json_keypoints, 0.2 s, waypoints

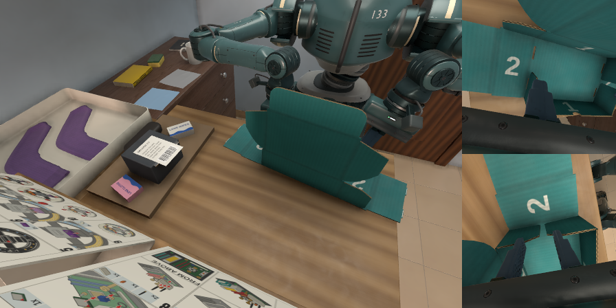R 434 -122 77, 4 0 -100, -99 16 -4, 43. L 450 101 106, 19 -27 -94, -17 -96 24, 0. Base. Camera 934 -8 526, -61 -32 -73, -41 91 -5
{"right": {"points": [429.6, -122.1, 196.9, 464.9, -127.4, 78.1, 402.9, -117.1, 75.9]}, "left": {"points": [427.4, 133.8, 219.5, 448.7, 91.6, 108.8, 452.2, 110.7, 103.9]}, "base": [0.0, 0.0, 0.000]}

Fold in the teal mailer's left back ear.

{"right": {"points": [432.9, -123.9, 181.2, 467.1, -130.3, 61.9, 403.3, -119.3, 60.6]}, "left": {"points": [458.7, 180.3, 208.5, 490.8, 132.6, 102.6, 494.3, 151.9, 96.9]}, "base": [0.0, 0.1, 0.000]}
